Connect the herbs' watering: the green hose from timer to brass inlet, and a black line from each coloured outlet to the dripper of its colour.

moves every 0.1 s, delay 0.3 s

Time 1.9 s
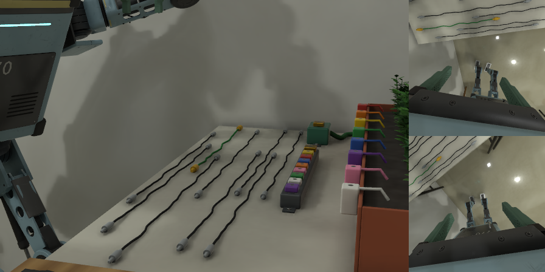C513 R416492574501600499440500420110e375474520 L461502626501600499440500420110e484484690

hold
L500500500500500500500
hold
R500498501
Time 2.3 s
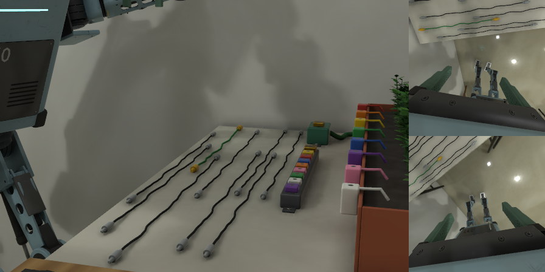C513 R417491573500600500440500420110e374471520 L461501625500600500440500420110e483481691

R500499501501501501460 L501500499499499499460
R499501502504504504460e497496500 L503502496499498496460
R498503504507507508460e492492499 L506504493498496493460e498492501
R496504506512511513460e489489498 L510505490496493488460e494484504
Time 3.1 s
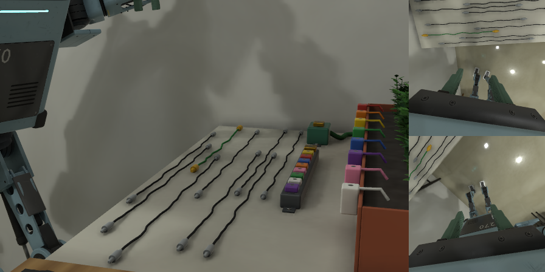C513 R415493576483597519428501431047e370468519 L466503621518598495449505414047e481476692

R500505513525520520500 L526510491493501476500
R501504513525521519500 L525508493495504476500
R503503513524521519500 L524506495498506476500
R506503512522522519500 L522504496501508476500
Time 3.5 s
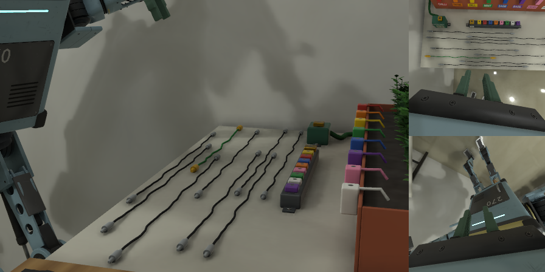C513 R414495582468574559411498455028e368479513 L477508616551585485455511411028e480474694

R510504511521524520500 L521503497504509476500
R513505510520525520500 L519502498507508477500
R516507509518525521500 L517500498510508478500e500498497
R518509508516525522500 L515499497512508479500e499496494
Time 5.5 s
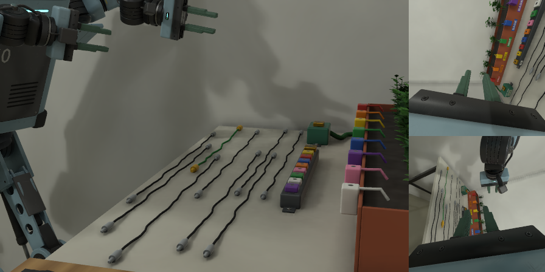C513 R446523585587527541530405498028e351508502 L507511612594521472486596524028e479473696

R489536479490522530500 L504518515522502512500
R484533482489521530500 L502519518521500513500e498499506
R482531484489521530500 L499521521520498515500e501506504
R481530487489521530500 L497524523519497516500e502508502
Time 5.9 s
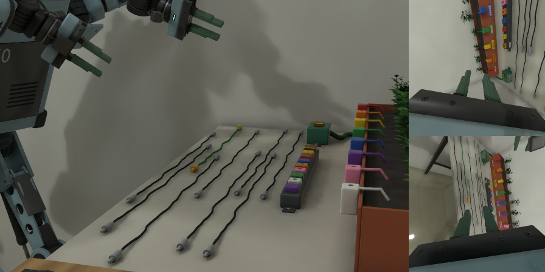C513 R443538577574567509567427489028e363496506 L510517617588542480476579556028e479474701

R480530491490521530500 L495526524519495517500e502503498
R479529494490521530500e537492531 L494527524518493517500e502500493
R479527495489522529500e537498534 L492527523517492517500
R480527497488523528500e535510533 L491530524517490516500
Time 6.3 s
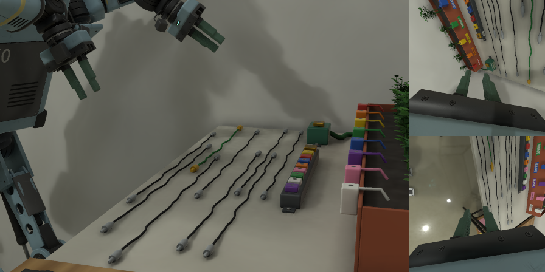C513 R434552572535591478588460473028e378489517 L509527627576565500457551574028e479476702

R481526499488522527500e532513534 L492529522516489515500
R484522499488519523500e528506535 L493525519514489512500e503501481
R488518499488516519500e523500533 L494521516513490508500e503500481
R491513499491512513500e516500526 L495514511510492505500
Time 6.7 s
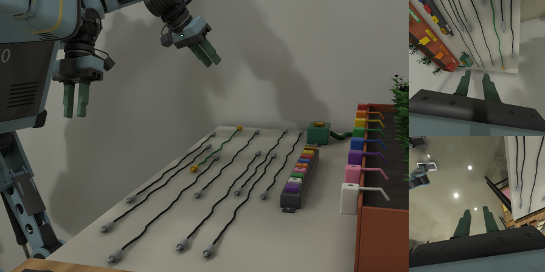C513 R425564570484590459584491447028e393491531 L506540637556578528437518576028e481477696

R495507499494507507500e509503515 L497509506506495503500
R498504499497503503500e504504506 L499505502503497501500
Re500501500 L500502501
R500500499500500500500
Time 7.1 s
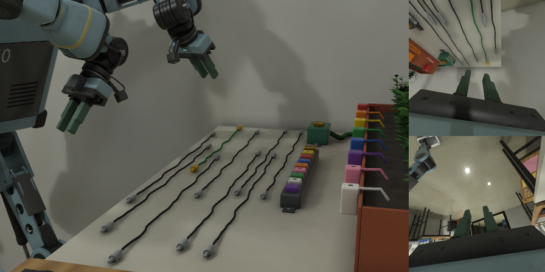C513 R421569570458577453574499433028e401492542 L504547642544577546428501569028e482478689

hold
hold
hold
B501500502
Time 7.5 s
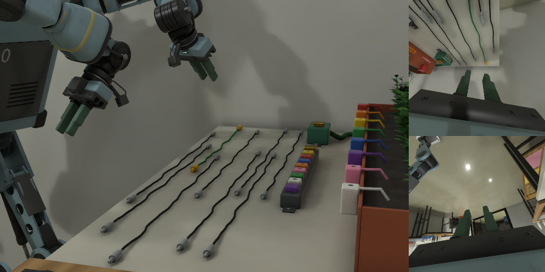C513 R421570569456576452573500432028e401493543 L504548642544577547427500568028e482478689

B508497509
B520493522
B532489536
B543487547
B551485556
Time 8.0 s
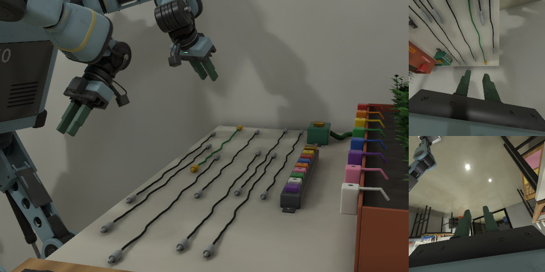C513 R423570569458576451575499434028e407493541 L504547644543577548425501567028e483478690

B556483563
B559483567
B559483566
B556484563
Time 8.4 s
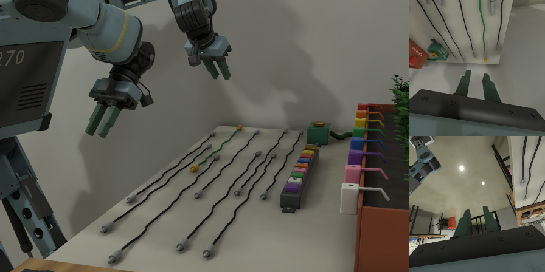C513 R447570564465576446584499446028e436493533 L516548650535577554416501554028e487478693

B551485557
B543487549
B533490538
B522493525
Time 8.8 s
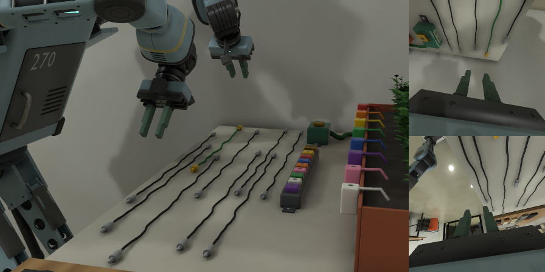C513 R477570563477577440593500464028e472493531 L528548661524577560407500537028e491478698

B510496511
hold
hold
hold
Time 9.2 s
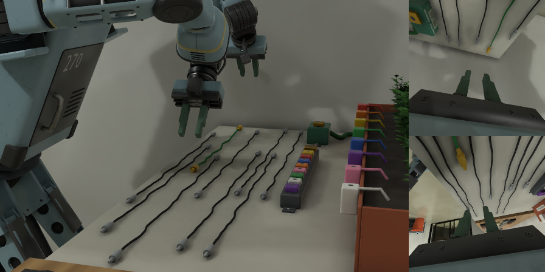C513 R493570565483576438596500473028e488493533 L534548668517577562404500527028e493478700

hold
hold
R500500500
hold
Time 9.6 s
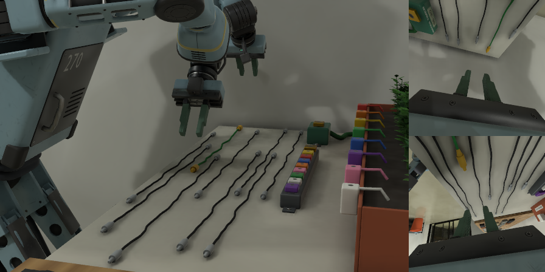C513 R492570566483576438596500473028e487493533 L533548668518577562404500527028e492478700

hold
hold
hold
Re501509495
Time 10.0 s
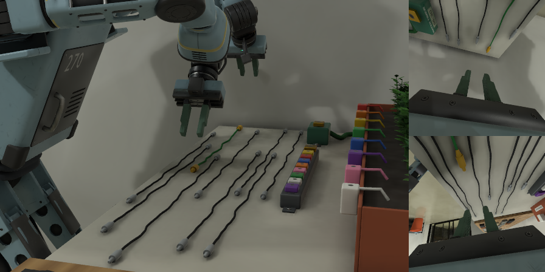C513 R493570565483576438596500473028e487493533 L533548668518577562404500527028e492478700

Re501516491
R500500501e501516494
R501501508e501506507 L499501500
R501505516499500501500e500497521 L497504500
R503508527498500501500e499498536 L496504501
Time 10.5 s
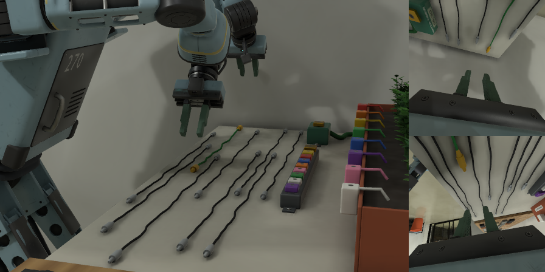C513 R493570565483577438596500473028e488498530 L533547668518577562404500527028e492478700

R504514533497501500500e497509542 L496506501
R503524530497501501500e496522538 L495509500
R503529523e496531529 L495507499501500500500
R501526512499500500500e497531513 L496506500
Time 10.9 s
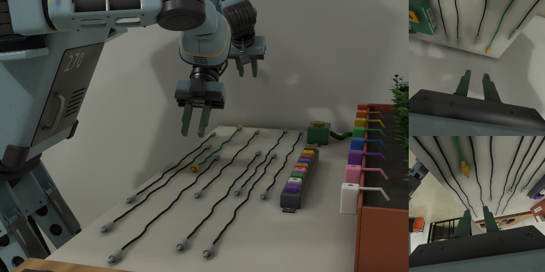C513 R494573574482575436596500473028e487499544 L532549668518576562404500527028e493479700

R501518504 L498502500
R500510501
R500504500
hold
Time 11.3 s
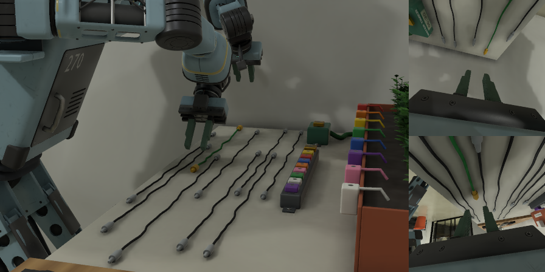C513 R495584583481573434596500472028e486511552 L530552668518576563404500527028e493480700

L500501500
R500500500
hold
hold
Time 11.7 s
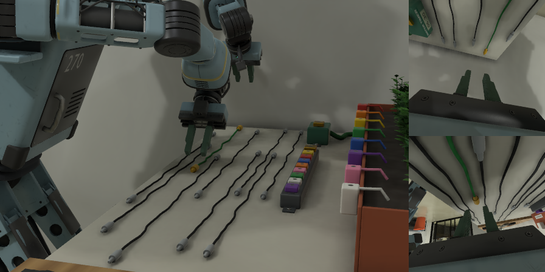C513 R495585583481573434596500472028e486511552 L530552668518576563404500527028e493480700

R501507496500501500495
R501514493
R501516495
R501514498501500500500
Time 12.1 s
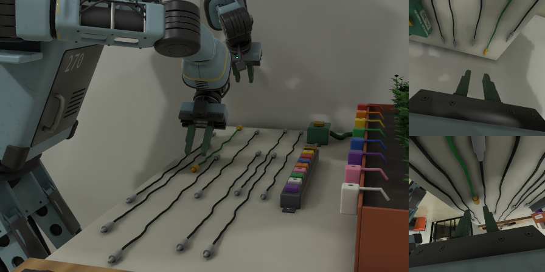C513 R495587582481573434596500472027e486512552 L530552668518576563404500527028e493480700

R502509499
R504504499500500500500
R503505500
R500508500
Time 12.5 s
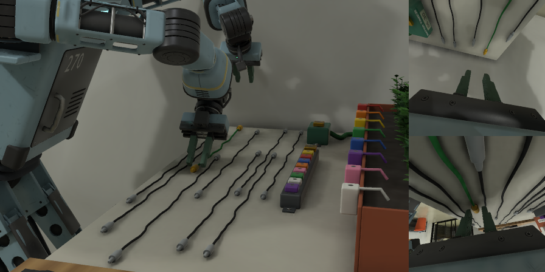C513 R495592580480573435596500471023e485516551 L530552668518576563404500527028e493480700

hold
hold
hold
R500505500
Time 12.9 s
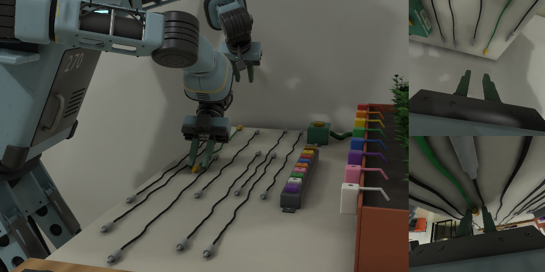C513 R496593580481573434596499471023e485517552 L529552668518576563404500527028e493480700

hold
hold
hold
R500505500502500501477
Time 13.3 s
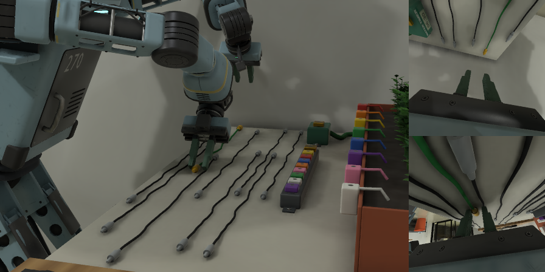C513 R496593580481573434596499471023e485517552 L529552668518576563404500527028e493480700

hold
hold
hold
hold
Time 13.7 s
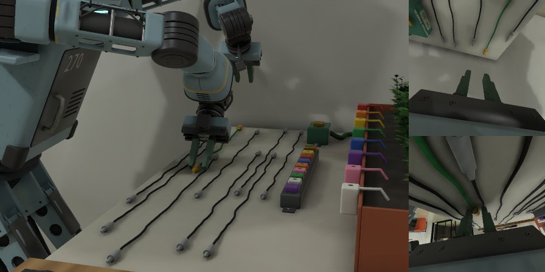C513 R497593580481573434596499471015e485517552 L530552668518576563404500527028e493480700

hold
R496501499 L497504500
R496496496 L493510500500501500500
R495492489 L489517500501501500500
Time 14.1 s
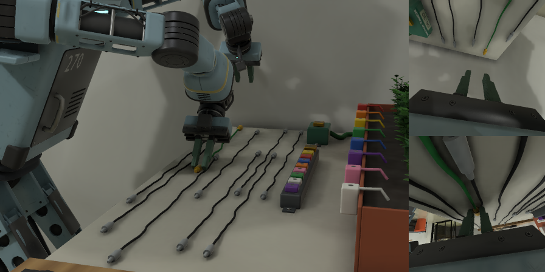C513 R497593580481573434596499471014e485517552 L530552668518576563404500527028e493480700

R494490482 L487523500502501499500
R493492475e505487476 L486529499
R492494470e504487473 L485534499502501500500
R492496468 L487537500502501500500
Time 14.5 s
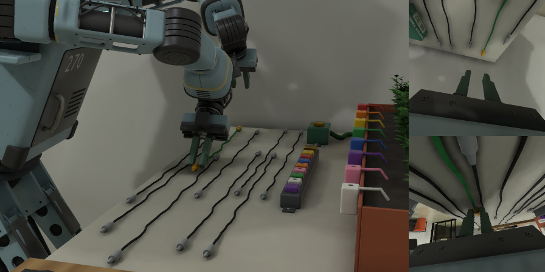C513 R495591576480574435596500471014e487514546 L525559668519575564404500528028e494484699

R492498469 L490537500501501500500
R493499473 L494534501e507518491
R494499477 L496528500
R495500483 L498521500
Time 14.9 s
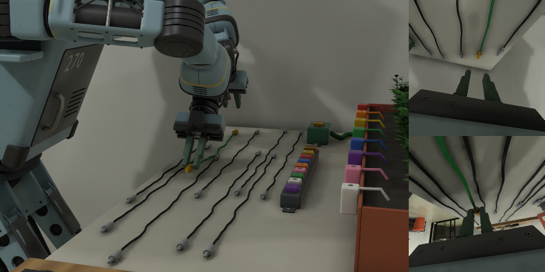C513 R491589562480574435596500471014e488509533 L520575668520573565404500529028e498492696

R497500488 L499514500
R499500494499500500500 L500507500
R500500498 L500503500
hold
